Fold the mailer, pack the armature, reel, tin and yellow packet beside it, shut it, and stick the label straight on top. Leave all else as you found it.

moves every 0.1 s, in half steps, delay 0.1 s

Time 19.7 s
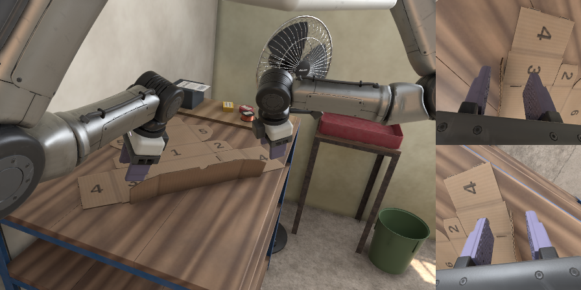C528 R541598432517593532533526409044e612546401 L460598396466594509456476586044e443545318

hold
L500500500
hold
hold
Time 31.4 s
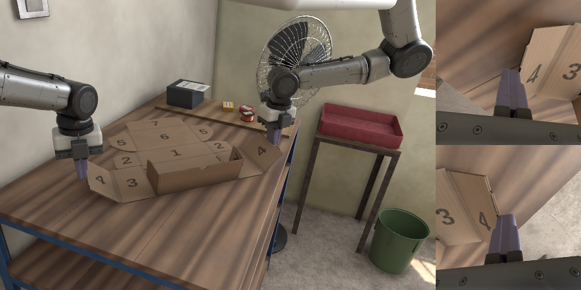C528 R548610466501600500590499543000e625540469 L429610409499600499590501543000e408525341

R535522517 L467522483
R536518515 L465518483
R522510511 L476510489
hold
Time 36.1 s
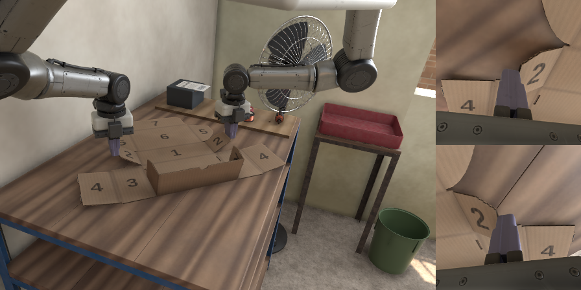C528 R517614479501600500590499543000e597554474 L438614442499600500590501543000e415536371

R519538508 L482540490
R519552508 L486552491500500502500
R509540504 L493534494492500517500
R500514500 L502506500486500530500
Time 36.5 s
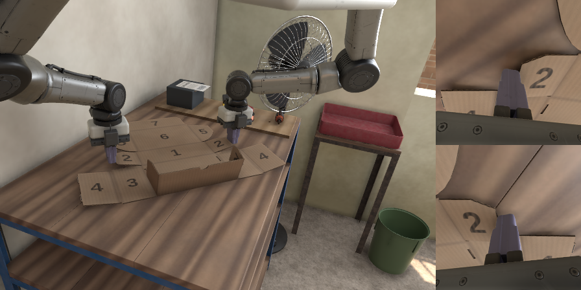C528 R520621481500600500590500543000e598554473 L435621441499600500590501543000e416537371

R492496498 L503494507489500524500
R491486496
R485478493 L498500498
R484474490
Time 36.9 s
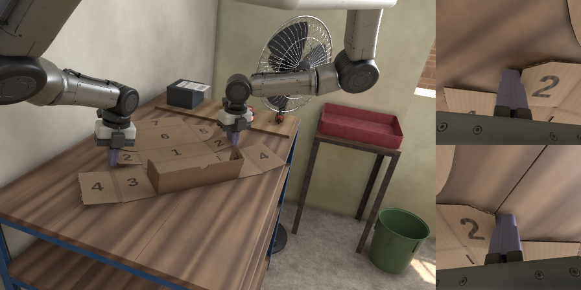C528 R519621480500600500590500543000e597554473 L435622441484598492589518543000e419539376

R482472490e490502508
R478470489
R474474488
R471478484
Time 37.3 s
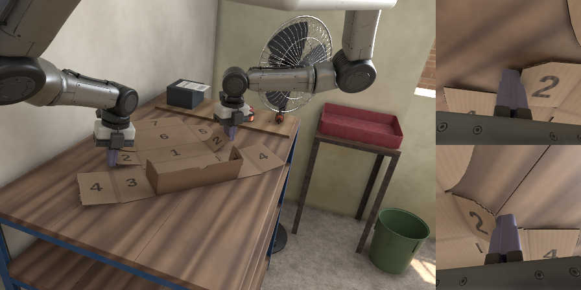C528 R516616479500600501590499543000e596554474 L435622441484598492589518543000e419539376

R467482481
R463486480
R465490483
R466494485498500502500
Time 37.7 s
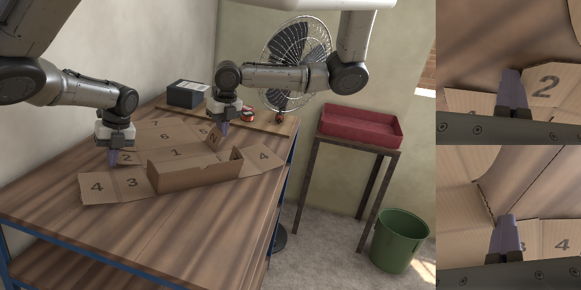C528 R509612476500600500590500543000e591556473 L436622441484598492589517543000e419539376

R467504483494500509500
R465514483493500515500
R465520483496500511500
R467524483
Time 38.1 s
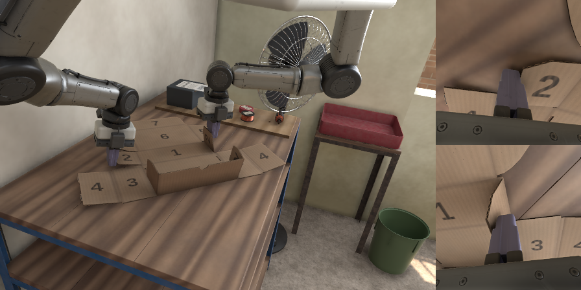C528 R502612472494600497590506543000e586558470 L436622441484598493589517543000e419539376

R472528486
R478530489
R485530493
R491526494
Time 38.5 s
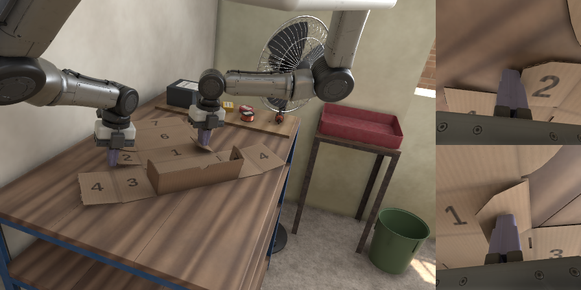C528 R496618469493600497590508543000e580560467 L436622441484599493589517543000e419539376

R496516497
hold
hold
hold
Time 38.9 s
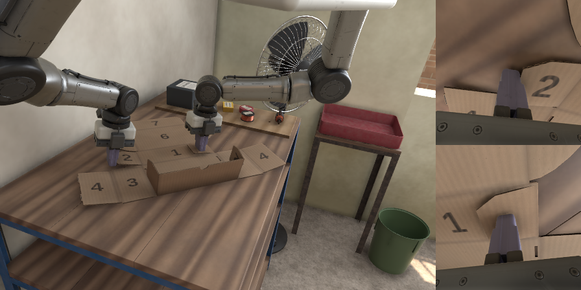C528 R495622469492600496590508543000e578561466 L436622441484599493589517543000e419539376

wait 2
R502492502
R505484503
R511474506
R517470508
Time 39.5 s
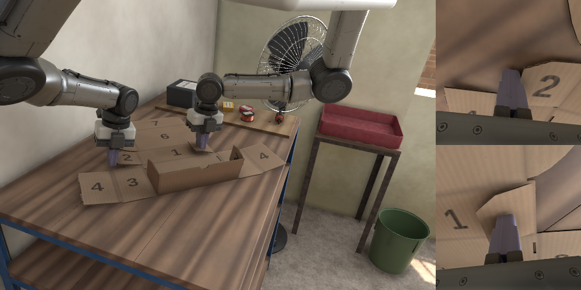C528 R495619469492600497590508543000e579560467 L436622441485599493589517543000e419539376

R526470512
R530474514
R520484510e521490517
hold
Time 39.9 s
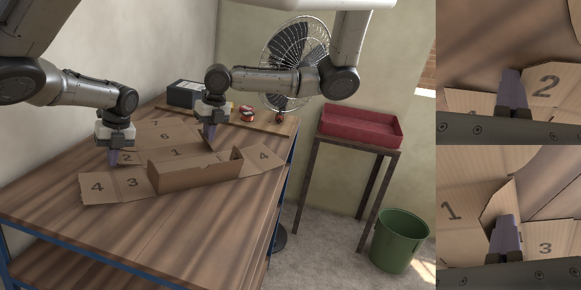C528 R501613472492600497590508543000e585559469 L436622441485599493589517543000e419539376

hold
hold
R511496506499500496500
R520490512498500491510
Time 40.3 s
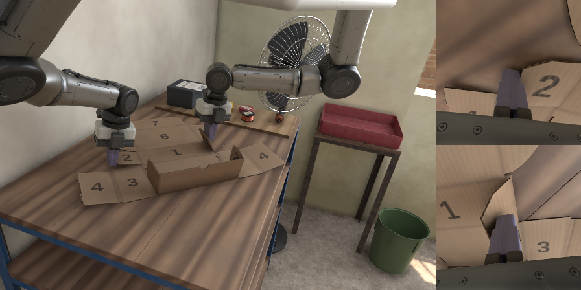C528 R501613472493600496590508543000e586558470 L436622441484599493589517543000e419539376

R523482519491498486500
R517476518479498481500
R505470515464498474500
R492468511451500470533
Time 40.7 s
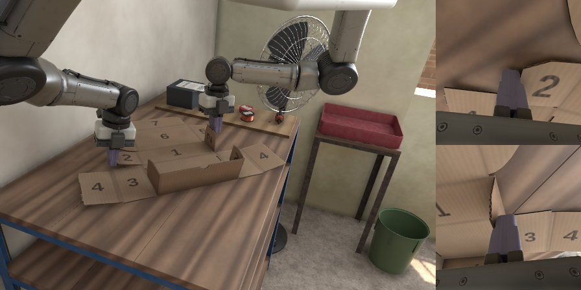C528 R505609475505599485590502543003e585557474 L436622441485599493589517543000e419539376

R483470503441500468500e426492534
R482476496435498468500e424480550
R489482494433498468500e429472555
R495488493435500468500e433470547
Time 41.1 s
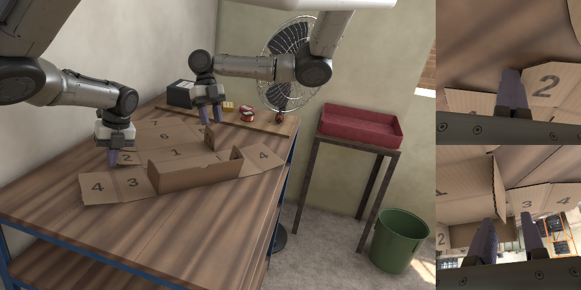C528 R502603476526579445590500544033e571555482 L436622441484599493589517543000e419539376

R498494491442502472500e438474534
R500496492452500476500e444480523
R501498496465500483500e456484515
R500498498476500489500e469488510
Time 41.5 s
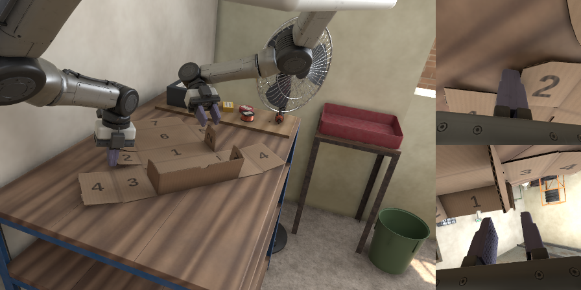C528 R502602474539545420590500544033e557549490 L436622441484599493589517543000e419539376

hold
hold
hold
hold
R500508500
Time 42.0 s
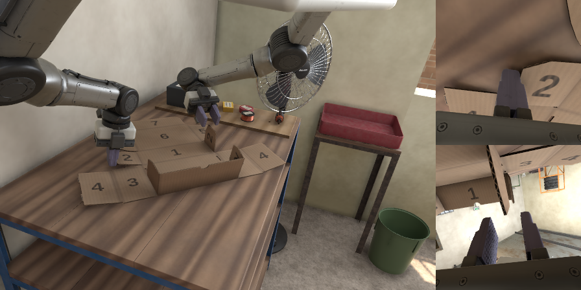C528 R502601474540538417590500544033e553548491 L436622441485599493589517543000e419539376

R500518500e487494503
R500530502e476490505
R499540504e467490501
R498544502e460494494
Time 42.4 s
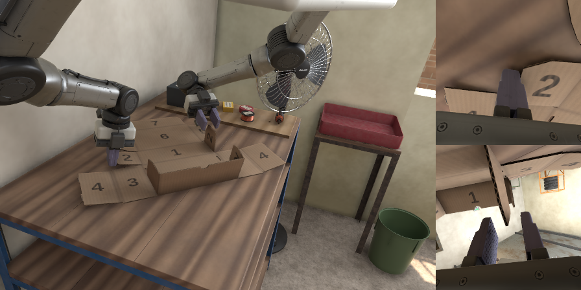C528 R502605474540538417590500544033e551546492 L436622441484599493589517543000e419539376

R498544502500500500500e456496487
R498534502
R500522502500500500467
R502510502
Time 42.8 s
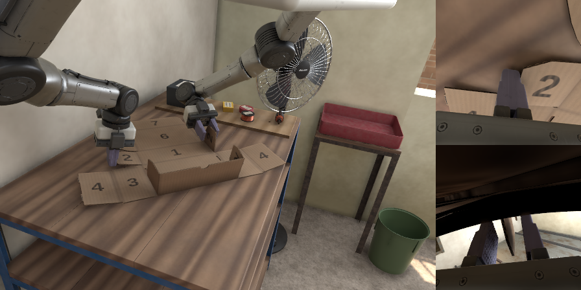C528 R502614475540537416590500543033e542545489 L436622441484599493589517543000e419539376

hold
hold
R500500500
hold
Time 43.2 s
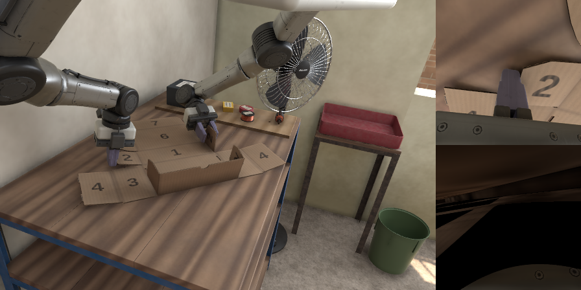C528 R502615475540537416590500544024e541545489 L436622441485599493589517543000e419539376

hold
hold
L502500500500500498500
L505498505508500483500
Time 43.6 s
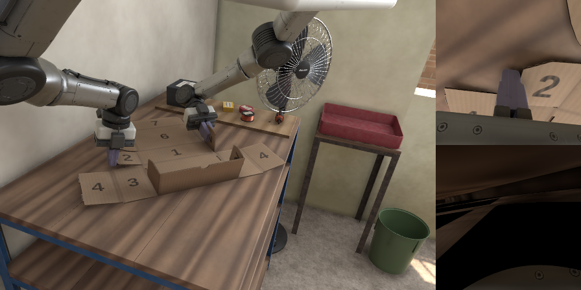C528 R502615475540537416590500544002e541545488 L436622441485599493589517543000e419539376

L509496508514500470500
L511486508513500476500
L515476507
L518470510
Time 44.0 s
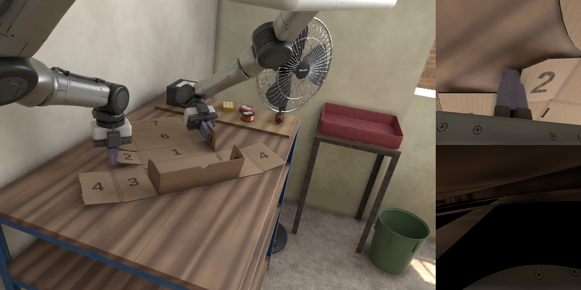C528 R502615475540537416590499543002e541545489 L437621442499600500590501543000e417538372

L524472513e494492511
L528476514
L531478517
L535482517
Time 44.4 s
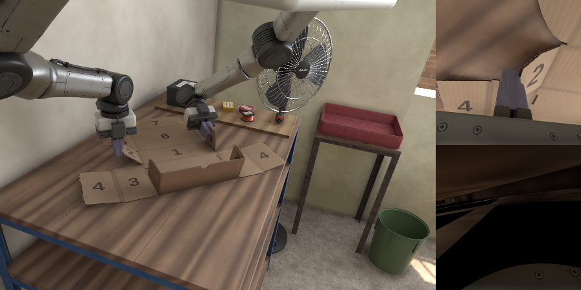C528 R502615475541537416590499543002e541545489 L440614444500600500590500543000e416536373

L537488518
L536492515
L533494517500498498500
L535504517504500491500
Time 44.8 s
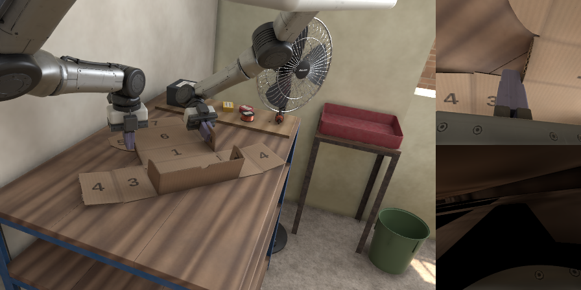C528 R502615475540537416590500543002e541546489 L448611447500600500590500543000e418538376

L535514517507500485500
L535520517504500489500
L534524515
L530528514
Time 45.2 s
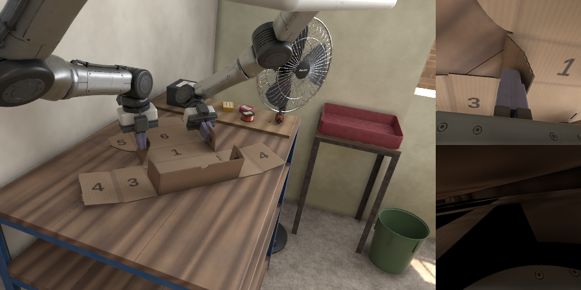C528 R502615475540537416590500543002e541546489 L455613451508600503590492543000e421541378

L522532511
L515530507
L507526504
L504516501
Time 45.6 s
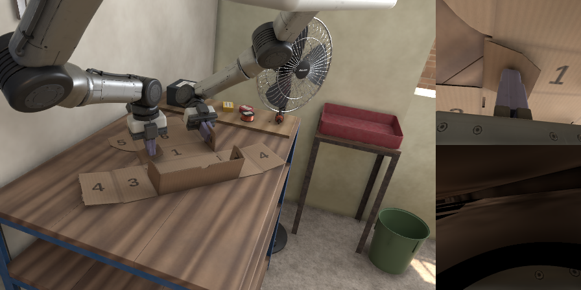C528 R502615475541537416590500544002e541546488 L460620453508600503590492543000e427544382

hold
hold
hold
hold
L500498500
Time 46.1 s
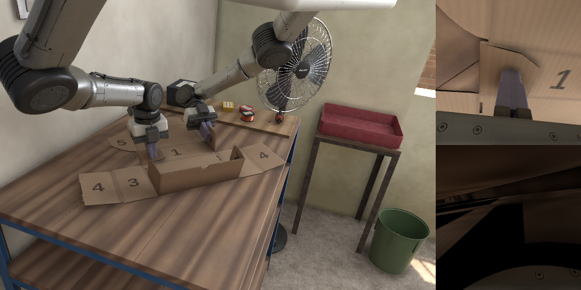C528 R502615475541537417590500544002e541546488 L461622453508600503590492543000e428545382

L498492500
L494484499
L489474496e479486494
L481468492e474482488
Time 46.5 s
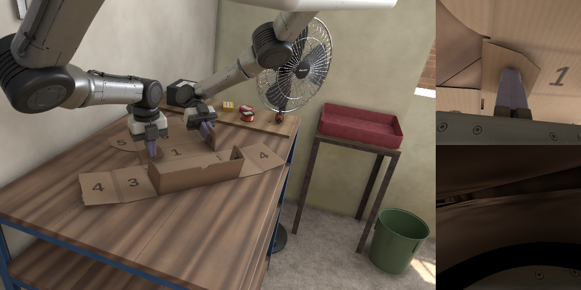C528 R502615475540537416590500544002e541546489 L460619453508600503590491543000e427544382

L474470487e473482482
L472474486
L480484490
hold
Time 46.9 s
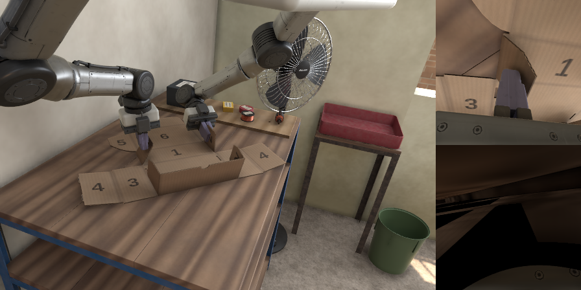C528 R502615475540537416590500543002e541546489 L455613451508600503590492543000e421540379

hold
hold
L489496496499500504500
L478486487499500506500
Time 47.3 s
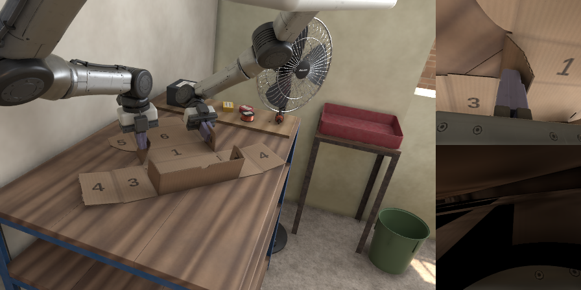C528 R502615475540537416590500544002e541546489 L454613450508600503590492543000e420540378

L474472478498500508500
R500500500502500500500 L477460471498500510540
R500500498505500503500 L494454458502500511540
R500498498511500506500 L514456444508500510540
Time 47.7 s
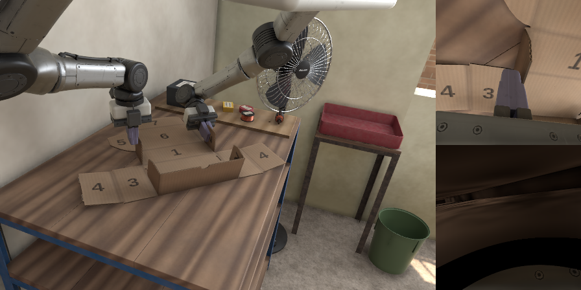C528 R502615475540538417590500544002e541546489 L449606445501600503590498544000e416537374

R503496495519500508500 L539468428514500511540
R506494493524500511500 L557482422520500512540e502506431
R508494489528500514500 L564492427520500510533
R509492487531500517500 L556496438519500508500
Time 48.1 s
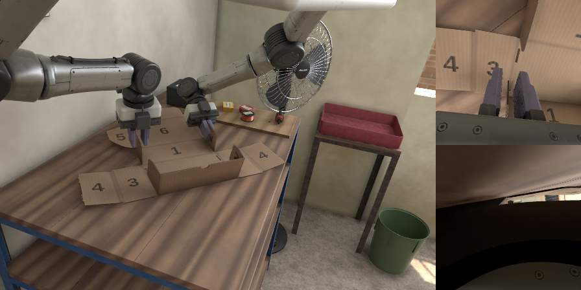C528 R502614474538552423590500544002e550546493 L458600430492599515590500543023e414536361

R507492485537500518500 L540500453513500505500
R507492485539500518500 L525502468507500504500
R505494485539500520500 L511500486
R507496485539500520500 L505500497502500500500
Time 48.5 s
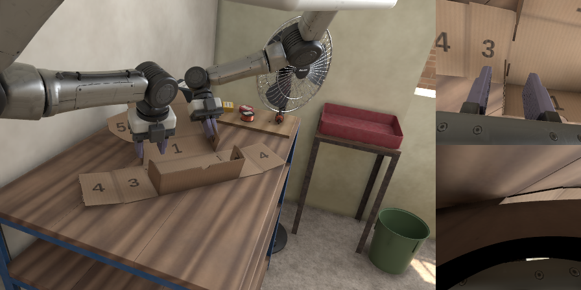C528 R504612471530574440590500544002e564545497 L466599421489597523590500544042e417539351

R507498485539500520500
R507498485539500518500
R508500483539500518500e532496504
R510502484539500518500e528498502
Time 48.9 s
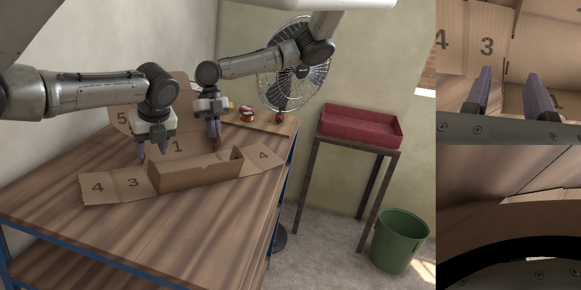C528 R505611467518591463590500544002e573544498 L466599421489597524590500544042e418539350

R510504484539500518500
R509504486539500518500
R507506485537500518500
R507508485536500515500
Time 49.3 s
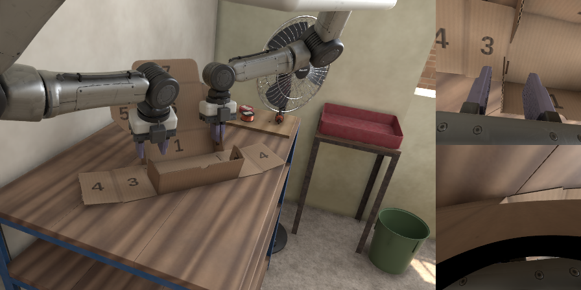C528 R507611464504599491590500544002e578544497 L466599421489597524590500544042e418539350

R507508485536500515500
R507510487534500515500
R504510489530500514500
R504508491526500513500
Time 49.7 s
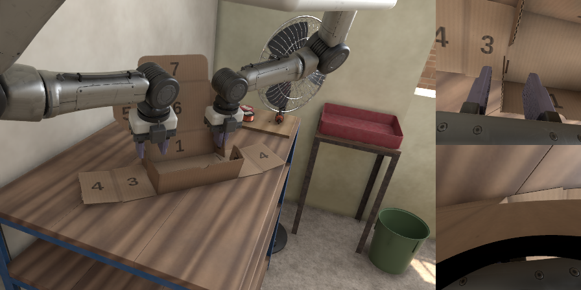C528 R509612461492598516590500543002e581547493 L466599421489597523590500544042e418539350

R504508493522500511500
R503506495517500508500e498506489
hold
hold
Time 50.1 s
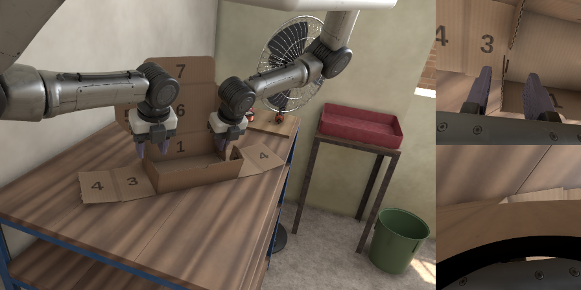C528 R509613459486594530590500543002e582550489 L466599421489597523590500544042e418539350

L500500500
hold
L500502500
L498514500
L498530502
R500502500 L498552502
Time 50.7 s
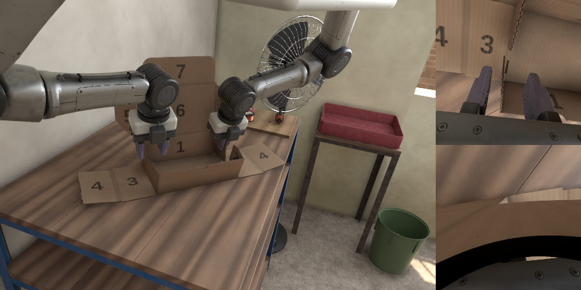C528 R509613459486595529590500543002e582549489 L466601421489597524590500544042e418539350

L498564502e513512509
L498556502500502500500
L495540503
L497526505
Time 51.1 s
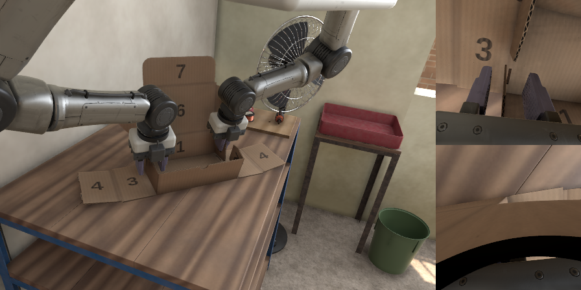C528 R509613459486595529590500543002e582549489 L465612422489597524590500543042e420542352

L496516509
L493510515
L494506517
L495504515
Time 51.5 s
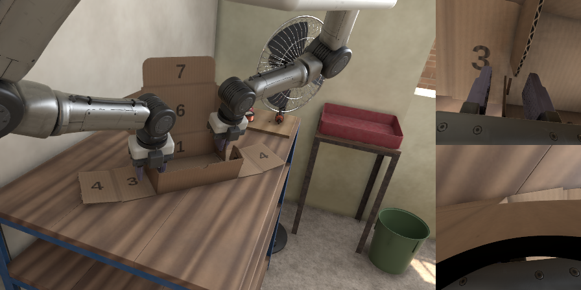C528 R509613459486595529590500543002e582549489 L464617424489597524590500543042e422543353

L498504512
L498504510
L498504508
hold
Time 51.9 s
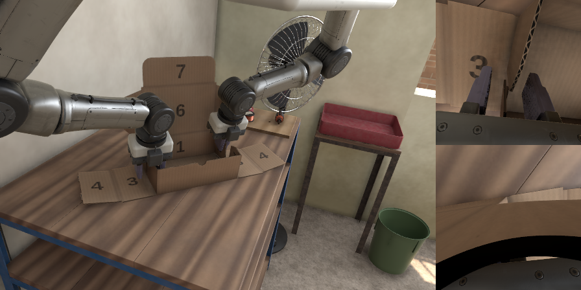C528 R509613459486595529590500543002e582549489 L464617426489597523590500543042e422543355

hold
L500500500500500500494
hold
hold
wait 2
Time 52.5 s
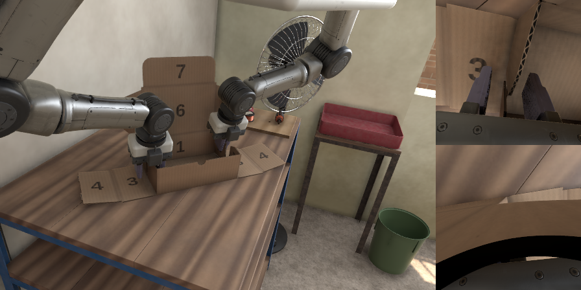C528 R509613459486595529590500543002e582549489 L463617427489597523590500543042e422543356

L500500500500500500494
hold
L500500500500500500494
hold
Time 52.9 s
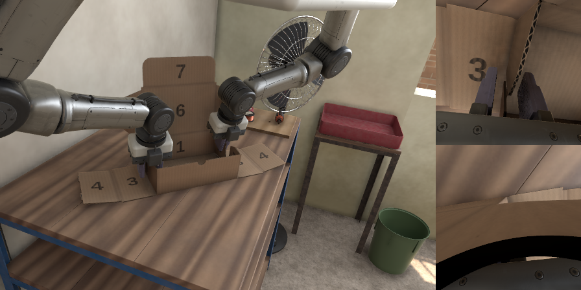C528 R509613459486595529590500543002e582549489 L463617427489597523590500543030e422543356

L500500500500500500494
hold
L500500500500500500494
hold
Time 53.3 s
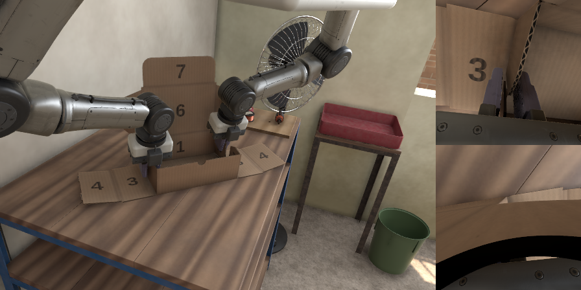C528 R509613459486595529590500543002e582549489 L463617427489597523590500543018e422543356

L500500500500500500496
hold
L500502500500500500497
hold
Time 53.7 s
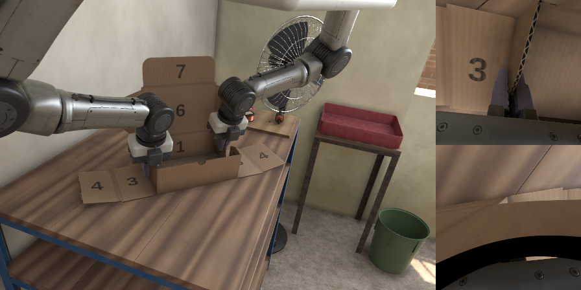C528 R509613459486595529590500543002e582549489 L463617427489597523590500543006e422543356

hold
hold
L500502500500500500497
hold
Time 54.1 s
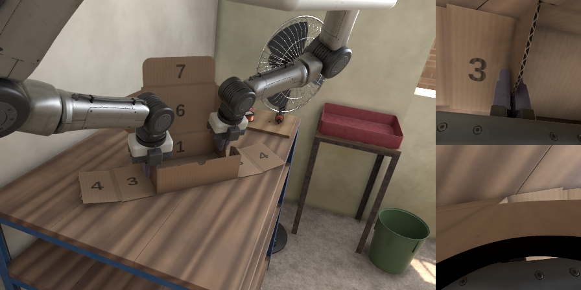C528 R509613459486595529590500543002e582549489 L463617427489597523590500543002e422543356

hold
R500502500502500500524 L500502500500500500504
hold
hold
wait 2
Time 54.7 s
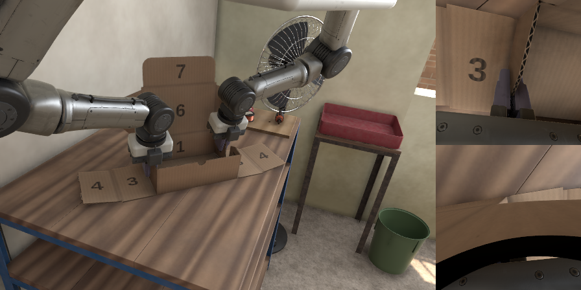C528 R509613459486594530590500543006e582549489 L463617427489597523591500543002e422543356

hold
hold
hold
R500494498
R503484495
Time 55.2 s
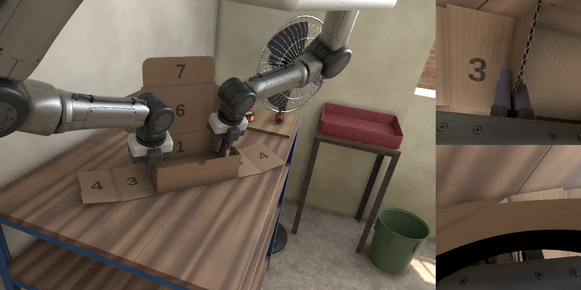C528 R509614459486594530590500543026e582550489 L463617427489597523591500543002e422543356

R506466489
R510446484
R518436481494500499500
R532434484487500493500e520482521
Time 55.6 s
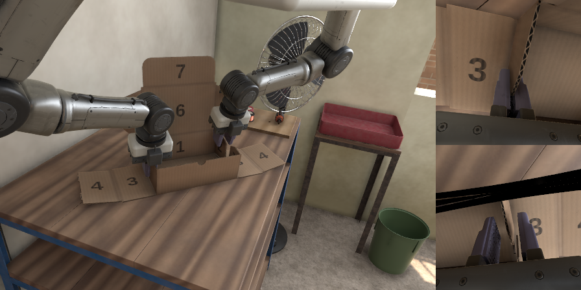C528 R510606457486594530590500543026e583549489 L463617427489597523591500543002e422543356

R552448496478500487500 L500502500
R568472508470500486500
R586502520468500485474
R596526532472502486500
